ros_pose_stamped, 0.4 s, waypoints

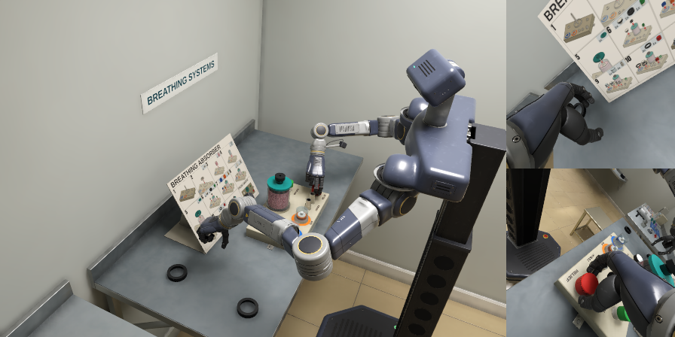R 395 -187 901, -1 0 -100, -32 95 0, 49, tips 15 14 125, 23 79 125, 6 77 125, -10 40 66, -21 39 59. L 597 319 928, 0 0 -100, -100 0 0, 53, tips 15 -12 124, 23 -80 125, 6 -81 126, -10 -40 66, -21 -39 60. Base. Camera 50 1197 1928, 35 -75 -56, -90 -44 3
right_pose: {position: {x: 0.3950, y: -0.1871, z: 0.9014}, orientation: {x: 0.161, y: -0.987, z: 0.001, w: 0.003}}
right_gripper: {position: 0.0489}
right_thumb: {thumb_x: 0.0153, thumb_y: 0.0143, thumb_z: 0.1248}
right_index: {index_x: 0.0233, index_y: 0.0789, index_z: 0.1253}
right_middle: {middle_x: 0.0061, middle_y: 0.0775, middle_z: 0.1253}
right_ring: {ring_x: -0.0102, ring_y: 0.0401, ring_z: 0.0657}
right_little: {little_x: -0.0213, little_y: 0.0391, little_z: 0.0593}
left_pose: {position: {x: 0.5965, y: 0.3192, z: 0.9279}, orientation: {x: 0.705, y: -0.709, z: -0.001, w: 0.002}}
left_gripper: {position: 0.0532}
left_thumb: {thumb_x: 0.0152, thumb_y: -0.0125, thumb_z: 0.1243}
left_index: {index_x: 0.0235, index_y: -0.0805, index_z: 0.1252}
left_middle: {middle_x: 0.0061, middle_y: -0.0809, middle_z: 0.1257}
left_ring: {ring_x: -0.0098, ring_y: -0.0404, ring_z: 0.0661}
left_little: {little_x: -0.0211, little_y: -0.0388, little_z: 0.0598}
base: {forward: 0.0000, left: 0.0000, turn_left: 0.000}

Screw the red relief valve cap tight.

right_pose: {position: {x: 0.3946, y: -0.1864, z: 0.9011}, orientation: {x: 0.532, y: -0.847, z: 0.002, w: 0.002}}
right_gripper: {position: 0.0425}
right_thumb: {thumb_x: 0.0153, thumb_y: 0.0188, thumb_z: 0.1248}
right_index: {index_x: 0.0233, index_y: 0.0749, index_z: 0.1253}
right_middle: {middle_x: 0.0063, middle_y: 0.0745, middle_z: 0.1254}
right_ring: {ring_x: -0.0104, ring_y: 0.0403, ring_z: 0.0653}
right_little: {little_x: -0.0209, little_y: 0.0391, little_z: 0.0593}
left_pose: {position: {x: 0.5964, y: 0.3199, z: 0.9278}, orientation: {x: 0.705, y: -0.709, z: -0.001, w: 0.002}}
left_gripper: {position: 0.0531}
left_thumb: {thumb_x: 0.0153, thumb_y: -0.0124, thumb_z: 0.1243}
left_index: {index_x: 0.0234, index_y: -0.0809, index_z: 0.1253}
left_middle: {middle_x: 0.0060, middle_y: -0.0817, middle_z: 0.1257}
left_ring: {ring_x: -0.0098, ring_y: -0.0405, ring_z: 0.0654}
left_little: {little_x: -0.0209, little_y: -0.0387, little_z: 0.0598}
base: {forward: 0.0000, left: -0.0001, turn_left: 0.000}
